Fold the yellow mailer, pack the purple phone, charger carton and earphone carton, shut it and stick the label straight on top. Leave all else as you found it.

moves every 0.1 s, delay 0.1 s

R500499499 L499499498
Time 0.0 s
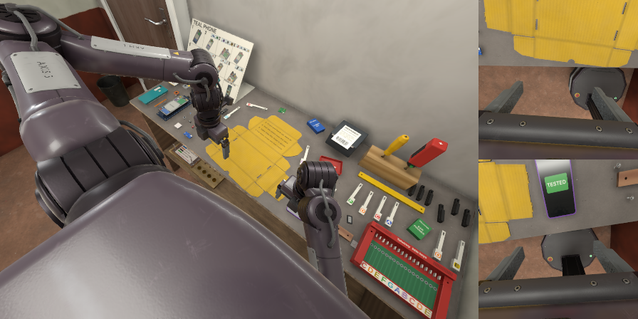C556 R542648303500600500572500430110e545621216 L478638355500600500572500430110e414539332 E545557

R500497499 L499497498
R500491498e500491502 L500490499e500494500
R500483498e500482501 L500483499e500487500
R500477499e500478502 L499477498e500479500
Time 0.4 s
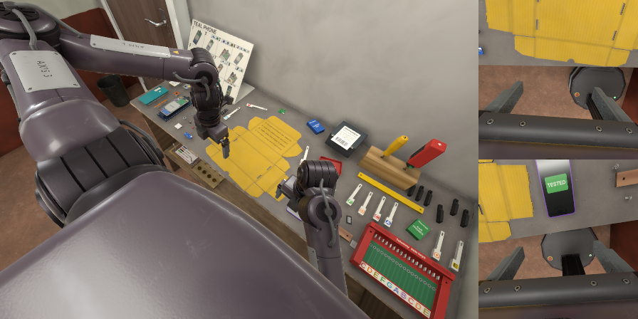C556 R542648303500600500572500430110e545622216 L478638355500600500572500430110e414540332 E545557

R500474498e500478503 L499473497e500474499
R500474499e500478503 L499473498e500476499
R500478499e500479502 L499477499e500481500
R500480499e500480502 L499480499e500482500
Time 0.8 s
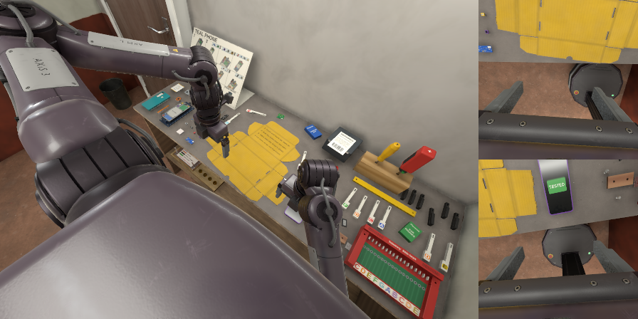C556 R542646303500600500572500430110e545621217 L478636356500600500572500430110e414537332 E545557

R500480499e500480501 L500480498e500482500
R500480498e500479501 L500480498e500483501
R500481498e500479501 L499480498e500483501
R500485498e499480500 L499483498e499487501
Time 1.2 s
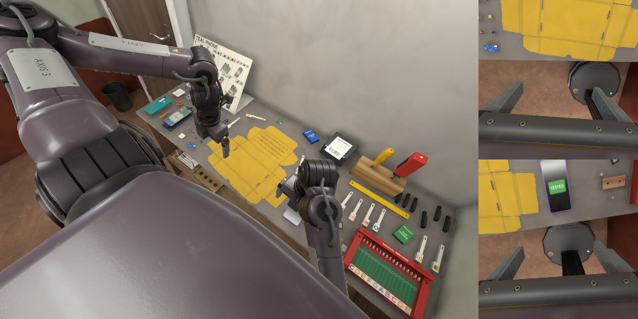C556 R542647303500600500572500430110e545621217 L478636355500600500572500430110e414537332 E545557

R500492498e499486500 L500491498
hold
hold
L499498499
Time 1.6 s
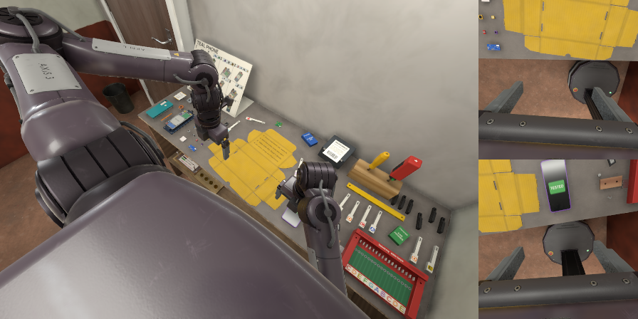C556 R542649303500600500572500430110e545621216 L478638355500600500572500430110e414540332 E545557

R500498499
hold
hold
Re509499503
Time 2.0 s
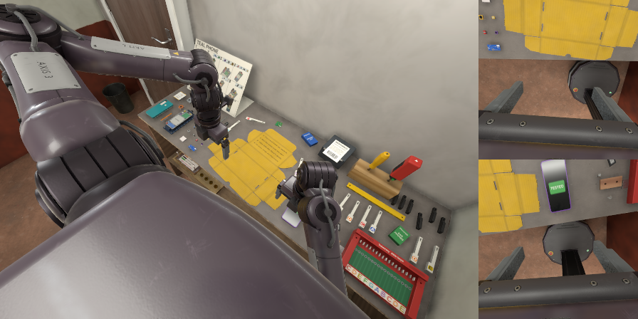C556 R542648303500600500572500430110e545621216 L478638355500600500572500430110e414539332 E545557

Re514499504
Re513498504
hold
hold
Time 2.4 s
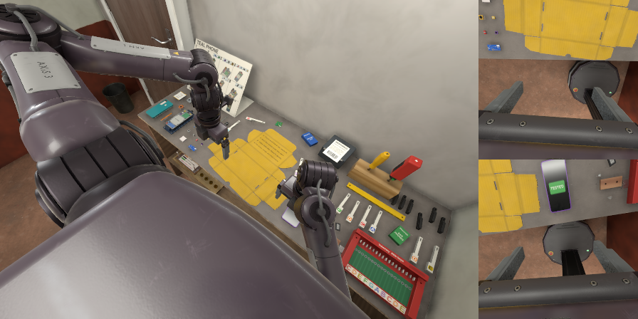C556 R542648303500600500572500430110e550621217 L477638355500600500572500430110e414539332 E545557

hold
B500501500
B500504500
B500511499
B500518499
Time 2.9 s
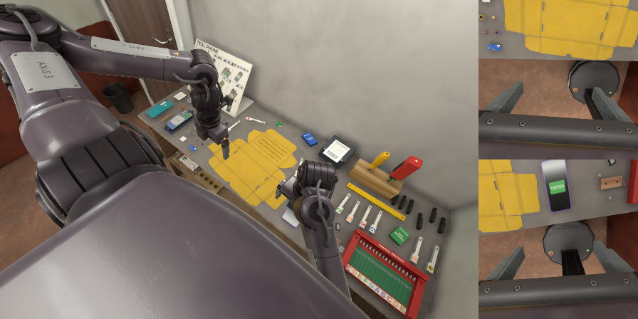C556 R542649303500600500572500430110e548621218 L477638356500600500572500430110e413539333 E545557

B501525499
B501531499
B501537498
B500542498
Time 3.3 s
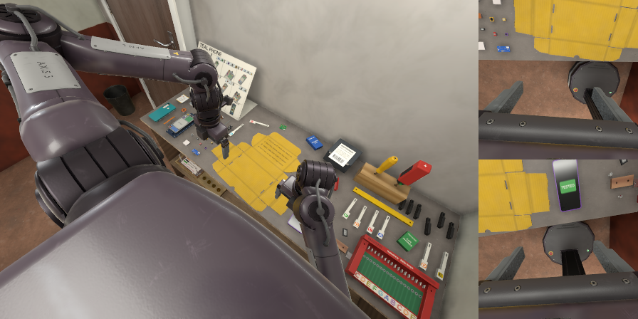C556 R542649303500600500572500430110e549620218 L477638356500600500572500430110e414539332 E545557

B501546498
B501549498
B501551497
B501553497
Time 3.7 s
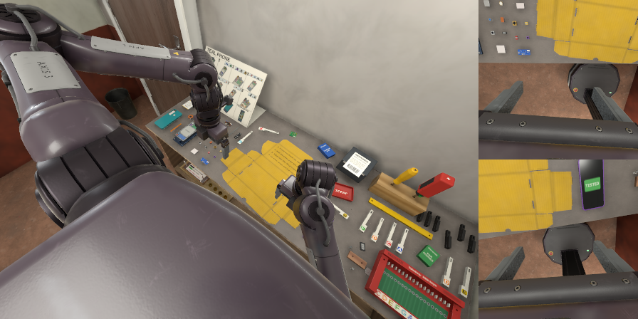C556 R542648303500600500572500430110e547620219 L477638356500600500572500430110e412539334 E545557

B501555497
B501555498
B501554498
B501552497
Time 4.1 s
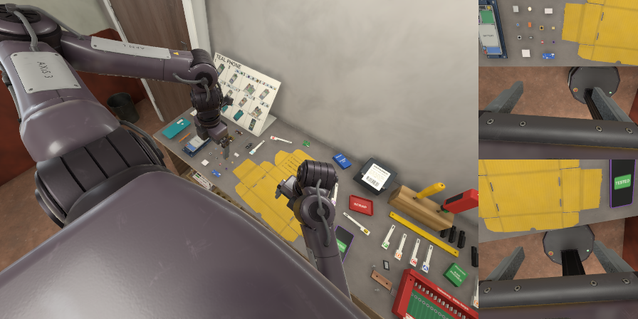C556 R542648303500600500572500430110e548620219 L477638355500600500572500430110e412539334 E545557

B501550497
B500547498
B500543498
B501538498
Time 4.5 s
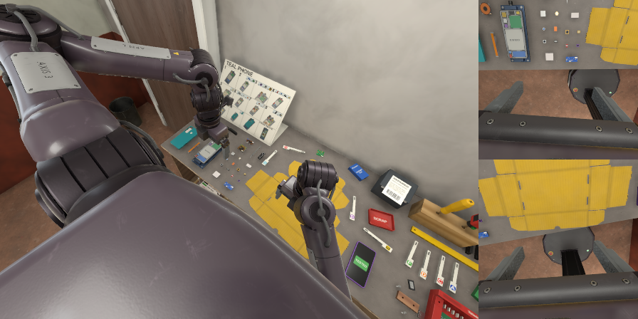C556 R543648302500600500572500430110e548621218 L478638355500600500572500430110e413539333 E545557

B501532498
B501526499
B500520499
B500514499
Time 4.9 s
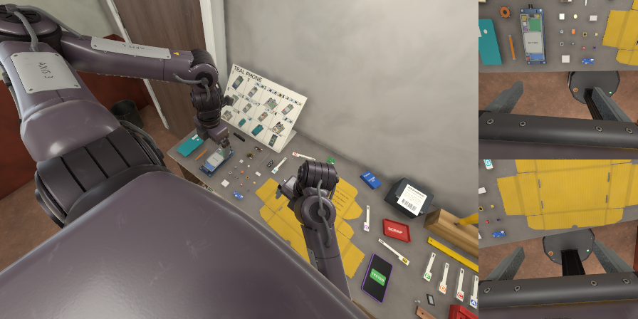C557 R543648302500600500572500430110e550621216 L478638355500600500572500430110e415539331 E545557

B500507500
hold
hold
hold
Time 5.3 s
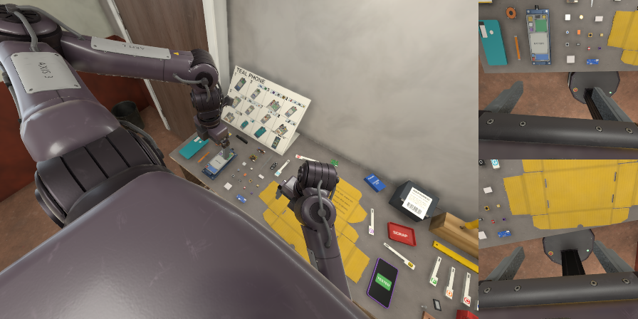C556 R543648302500600500572500430110e550621217 L478638355500600500572500430110e414539332 E545557

hold
hold
hold
hold
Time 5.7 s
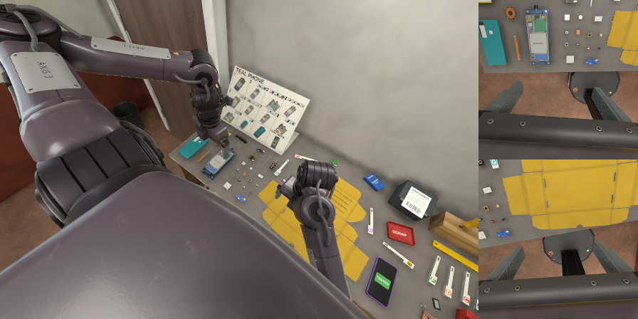C556 R542648303500600500572500430110e550620217 L477638355500600500572500430110e414539332 E545557

hold
hold
hold
E490500
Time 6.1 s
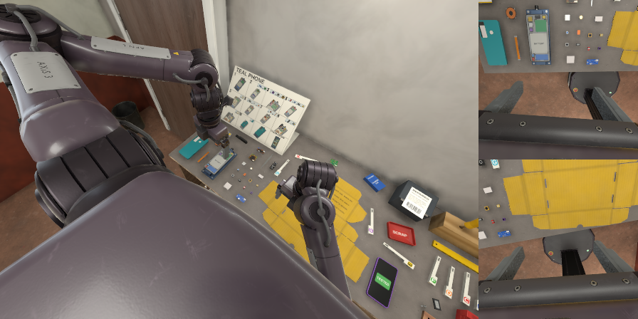C556 R542648303500600500572500430110e550621217 L478638355500600500572500430110e414539332 E545557

E466501
E433501
E402501
E382502
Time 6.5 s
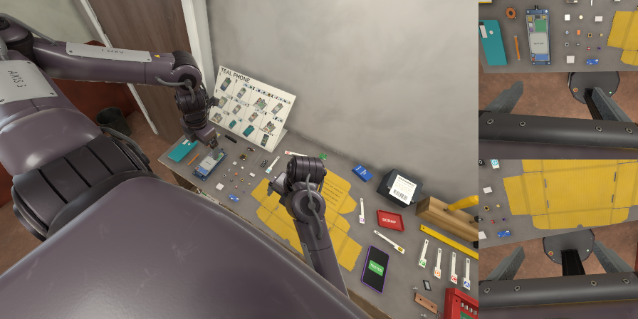C557 R525648311500600500586500449110e552620229 L450638347500600500586500449110e394539309 E531557

E378502
E392502
E422501
hold
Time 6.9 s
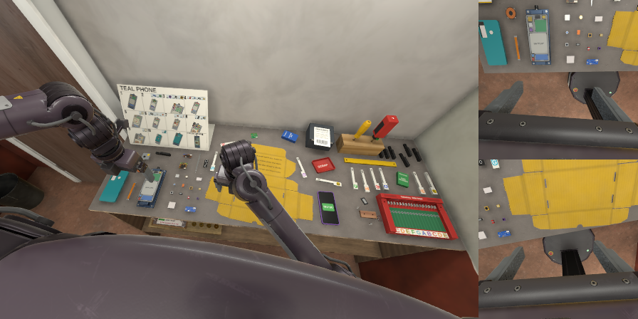C557 R487648314500600500600500494110e549620254 L404638311500600500600500494110e371539252 E504557

hold
hold
hold
hold
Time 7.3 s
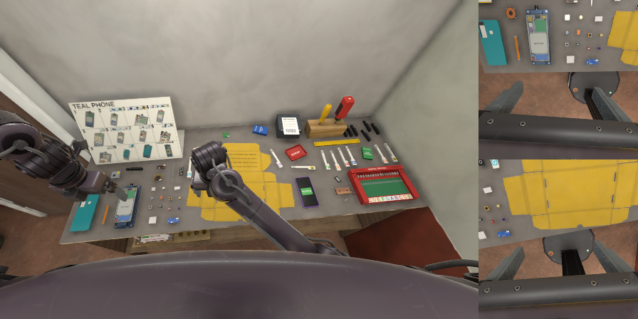C557 R482648313500600500600500501110e548620257 L399638305500600500600500501110e370539244 E500557

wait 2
R501500500
R505502506501500500500
R512507517503501500500
R521514529504501500500e503500500
R531520540506501500500e504501499
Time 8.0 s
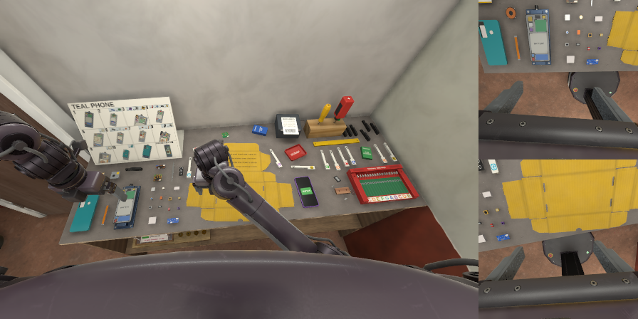C557 R485651319500600503600500500110e549620257 L399638305500600500600500501110e371539244 E500557

R540525546507501500500e506501499
R548530548507500500500
R554532545507500501500
R558533541507500502500
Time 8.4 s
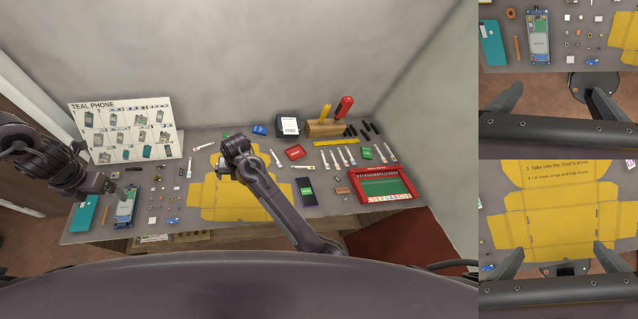C557 R503663339500599512600500499110e553621256 L399638305500600500600500501110e370539244 E500557

R558533534506500503500e510501499
R555530526506500504500e511501499
R550526518505500505500e511500499
R541521511504500505500e509500499
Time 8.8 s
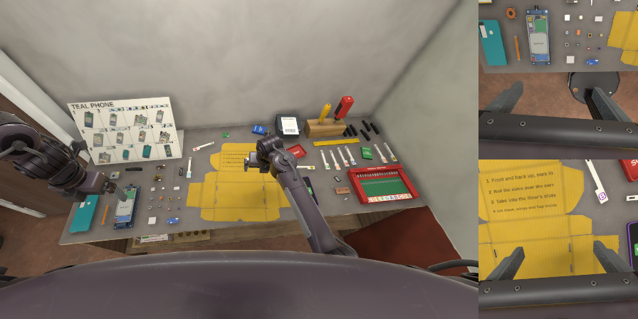C557 R530678354494598520600506499110e556621255 L399638305500600500600500501110e370539243 E500557

R531515506504500504500
R520509503503500502500
R510504501
hold
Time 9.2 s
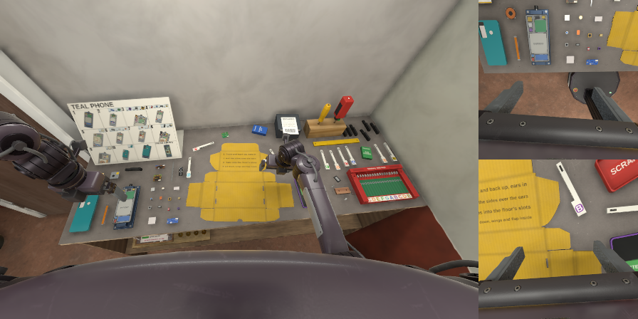C557 R538683356490597524599510500110e558622254 L399638305500600500600500501110e370539244 E500557

hold
hold
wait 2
R501499499
R502498498
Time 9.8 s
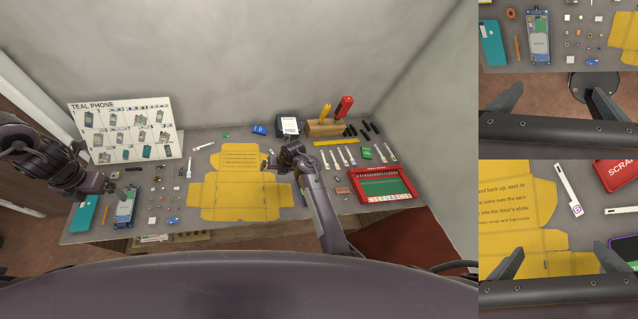C557 R539683356491597524600510500110e559622254 L399638305500600500600500501110e370539244 E500557

hold
hold
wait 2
L502500500501500500500
L504502504503501499500
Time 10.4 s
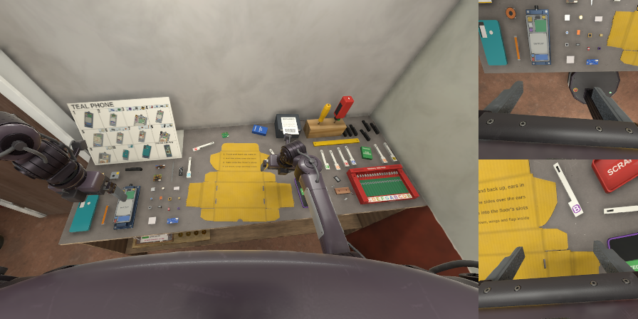C557 R539683356491597524600510500110e559622254 L399638305500600500600500501110e370539244 E500557

L506504509504502497500
L507505514506502496500
L510507518508502496500
L512508522509502496500
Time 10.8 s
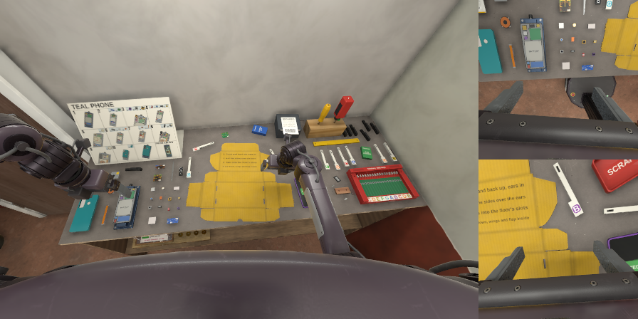C557 R539683356491597524600510500110e559622254 L402641312506599509600495497110e370544243 E500557

L513510524510502495500
L514510527512501495500
L515510530513501496500
L516510533513500496500e507543497
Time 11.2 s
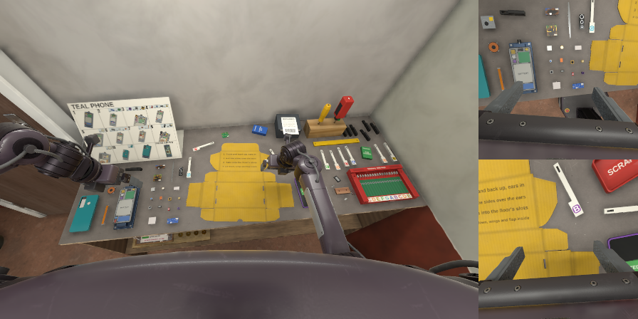C557 R539683356491597524600510500110e559622254 L408646325513596525599488494110e370560241 E500557

L516510534513499496500e511546498
L515511533513498496500e514546497
L514512532513497497500e518546497
L514514530512496498500e522546498
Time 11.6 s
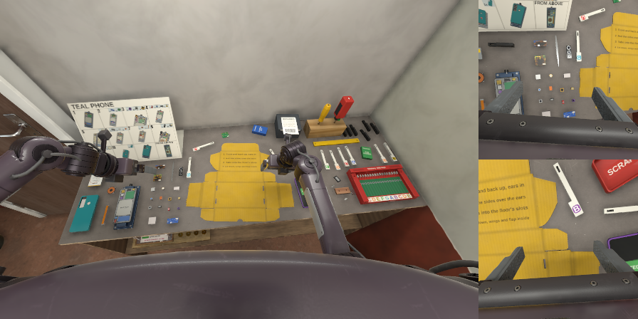C557 R539683356491597524600510500110e558622254 L413650338517589541598484493110e376579240 E500557

L514514528510495498500e526545500
L514516525508494498500e530544501
L515518521506493499500e533541501
L517521517504493500500e536539502
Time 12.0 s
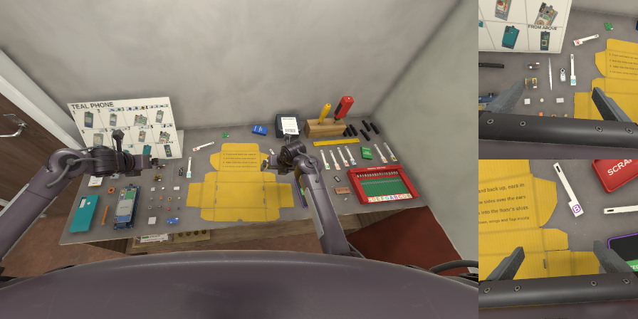C557 R539683356491597524600510500110e558622254 L420659351515582555598482500110e389598239 E500557

L519522514502493500500e538536503
L521524510499494500500e540532505
L523524507497495501500e541527508
L526524505494497502500e541523512
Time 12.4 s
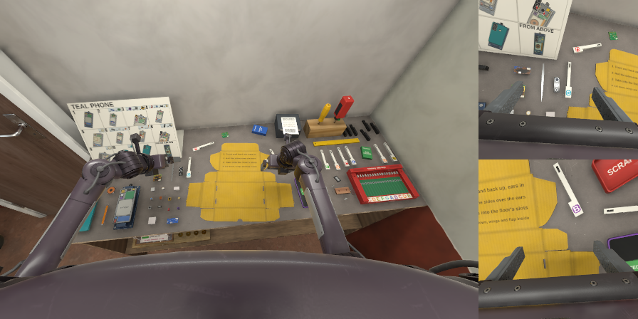C557 R539683356491597524600510500110e558622254 L427668356511582556598482508110e406612241 E500557

L529524503491499503500e541519516
L533520501490501503500e540515519
L536517499490503503500e537511519
L537513498490504502500e534507518
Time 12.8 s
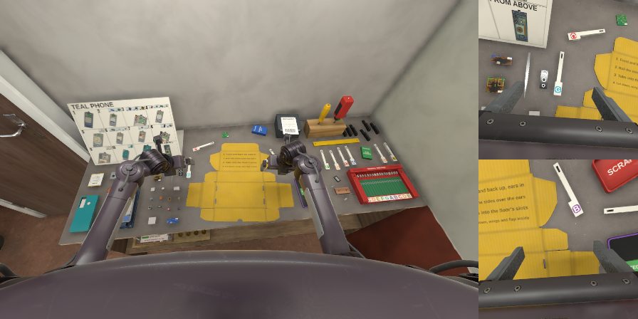C557 R539683356491597524600510500110e558622254 L442679358507590542599487510110e423619248 E500557

L536509496490505501500e531504517
L534505496491506501500e527502516
L529503496493505501500e522501513
L524502496495504500500e518500510
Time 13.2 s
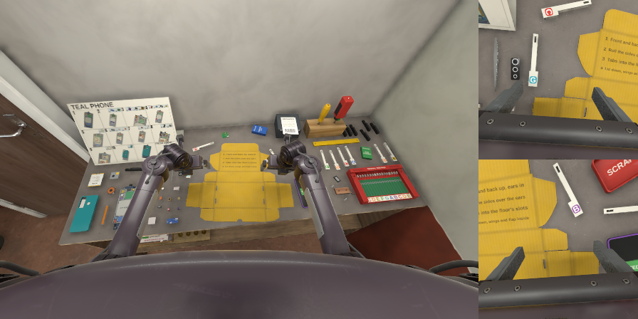C557 R539683356491597524600510500110e558622254 L457683357509595529599490504110e434621254 E500557

L519501496496504500500e514500509
L512499497497503500500
L505499498
hold
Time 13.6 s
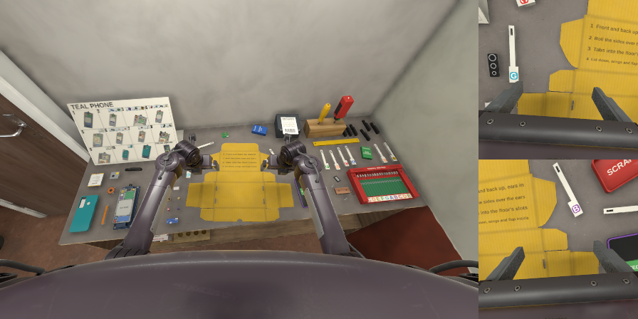C557 R539683356490597524600510500110e558622254 L462683356510597524599490500110e438621256 E500557

hold
hold
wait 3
L500499498
hold
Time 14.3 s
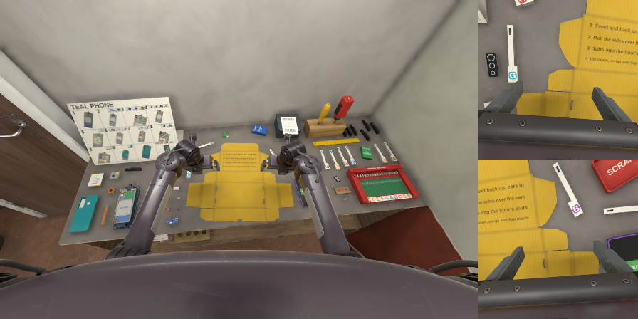C557 R539683356490597524600510500110e558622254 L462683356510597524599490500110e438621256 E500557

L500499498
hold
hold
R500507499497499501460 L500506499497501500460
R500514499493499501460 L500513499493501500460
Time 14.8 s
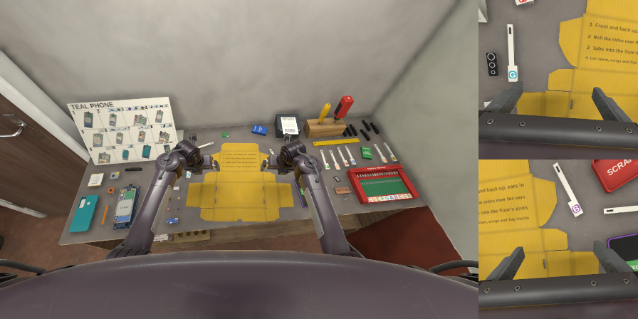C557 R539685356489597521599511500110e557621255 L462685356510597521599490500110e439621257 E500557

R499517500492499500460 L500516500492501500460
R500516500493499500500 L501515500493501500500
R500509498 L500508499496500500460
R500501497499500500460 L500501497498500500460
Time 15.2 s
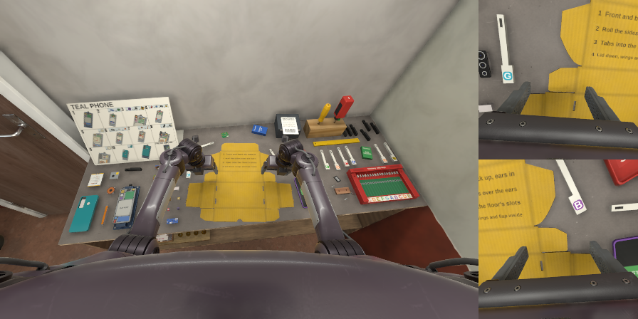C557 R539690355489599513599511500083e556620260 L462690355510599512599490500072e441619262 E500557

R500498497500500500460 L500498497500500500463
R500499499500500500465
hold
L500500500
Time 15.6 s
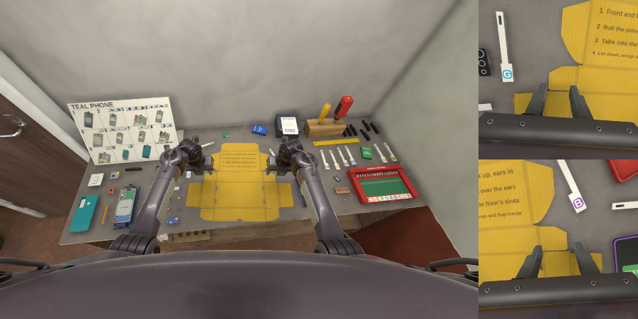C557 R539690356489599512599511500035e556620261 L462690356510599512599490500035e441619263 E500557

hold
hold
R500498498
hold
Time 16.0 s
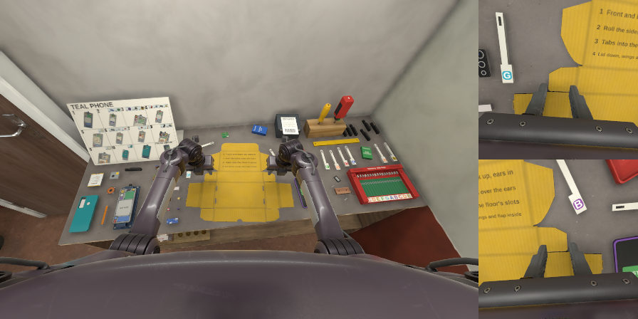C557 R539690355489599512599511500035e556620261 L462690355510599512599490500035e441619263 E500557

hold
hold
hold
R499500500
hold
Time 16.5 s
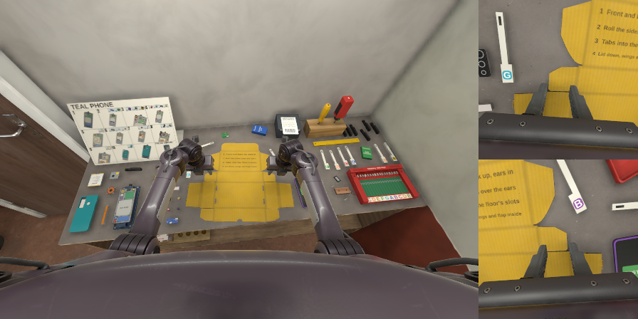C557 R538691356489599512599511500035e556620261 L462690355510599512599490500035e441619263 E500557

hold
hold
R500514499493500500500 L500515500493501500500
R500528499488499500500 L499529500487501500500
R499526500491499500500 L500526501491501500500
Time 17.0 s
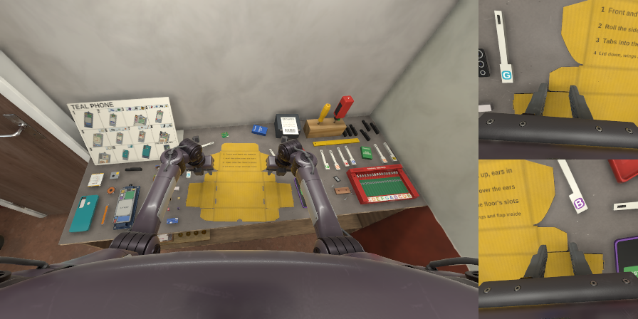C557 R538695356489599506599511500035e555617270 L462695356510599505599490500035e442616272 E500557

R500516500 L501516500
R499506497 L501507496
R498501496 L502501495
R496501497 L504501496
